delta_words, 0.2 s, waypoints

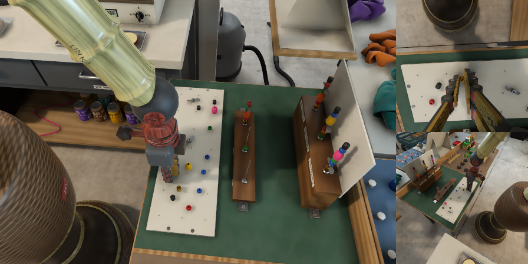R -76 641 319, 0 100 0, 11 0 99, 9. Camera 665, 0 82 57, 100 1 0

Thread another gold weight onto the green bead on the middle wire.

R up 3 tipaway 0 close 1
